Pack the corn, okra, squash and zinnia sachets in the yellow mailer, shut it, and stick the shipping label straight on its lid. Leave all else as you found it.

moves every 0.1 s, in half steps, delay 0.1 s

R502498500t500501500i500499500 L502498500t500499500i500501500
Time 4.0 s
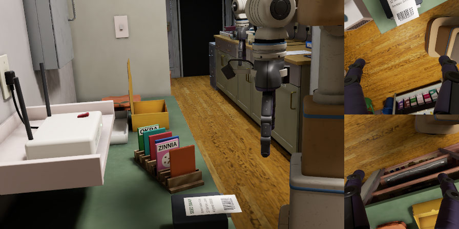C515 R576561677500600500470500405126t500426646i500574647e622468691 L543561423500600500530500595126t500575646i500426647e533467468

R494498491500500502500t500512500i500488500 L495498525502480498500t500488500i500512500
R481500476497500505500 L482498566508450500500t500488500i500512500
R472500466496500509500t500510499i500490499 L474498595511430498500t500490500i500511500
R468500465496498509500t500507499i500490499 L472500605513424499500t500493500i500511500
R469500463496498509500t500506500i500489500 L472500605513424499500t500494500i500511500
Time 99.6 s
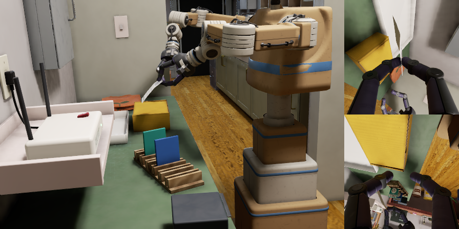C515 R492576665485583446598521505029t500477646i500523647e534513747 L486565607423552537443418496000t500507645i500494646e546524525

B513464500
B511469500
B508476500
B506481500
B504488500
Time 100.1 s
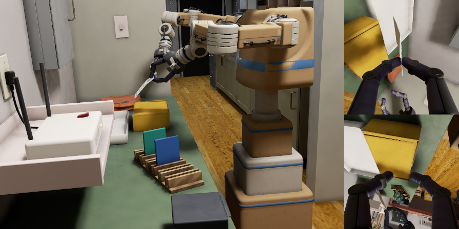C515 R483576683485583446598521505029t500477646i500523647e525513766 L478565625423552537443418496000t500507645i500494646e538524545

hold
hold
hold
hold
hold
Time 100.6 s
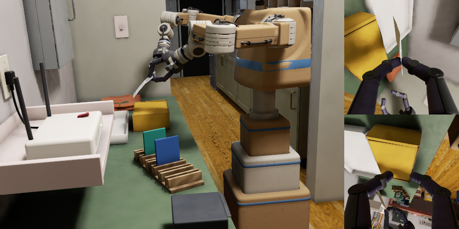C515 R483576685485583446598521506029t500477646i500523647e525513767 L477565627423552537443418496000t500507645i500494646e537524546

R491506494498500498500 L499508536
R481512484499500494500 L496520569
R475516483500500492500 L493524584
R475514481497500493500 L495526583
R477514481497500493500 L501528576500502502500
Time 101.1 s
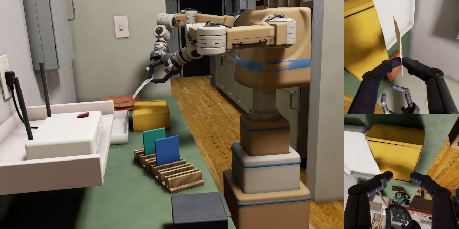C515 R479578682489583446598517506029t500477646i500523647e522515763 L475569639423552537443418496000t500507645i500494646e530526557

R477516481499498494500 L505532562
R475516481499500494500 L513540537501500504500
R475516481497500493500 L518546512501500506500
R478514479498500491500 L522544501501500506500e506528491
R477514481500500492500 L521538498
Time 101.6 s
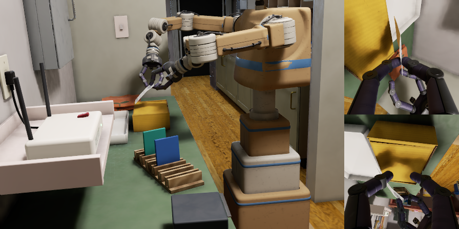C515 R471584677496583444599509506029t500477646i500523647e517518751 L477581652422550537445416497000t500507645i500494646e527536569

R475514481499500494500 L518530500500500500500
R475516481497500493500 L516526499501500494500
R477518481497500493500 L514522501500502490500
R478516477499500494500 L512520500501500484500
R487512454 L512518500502500482500
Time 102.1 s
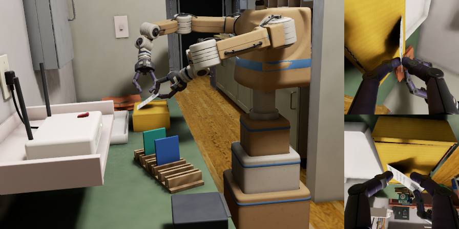C515 R465588673502582443600502507029t500477646i500523647e514520739 L480588652423552537443418496000t500507645i500494646e527539568

R498512432 L513518499502500480500
R507522428 L506512499500500480500
R509532438 L500506500500500480500
R506534462 L498504502500500482500
R505528485 L498504500501500484500
